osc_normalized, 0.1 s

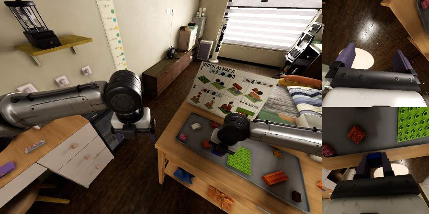R 470 -253 85, 0 0 -100, -54 -84 0, 30. L 442 77 252, 0 0 -100, 0 -100 0, 94. Base. Camera 242 0 571, 72 0 -69, 0 -100 0

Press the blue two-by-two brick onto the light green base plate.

[-0.046, -0.161, -0.021, -0.004, -0.004, 0.014, 0.61, 0.000, 0.000, 0.000, 0.000, 0.000, 0.000, -1.00, 0.000, 0.000, 0.000]
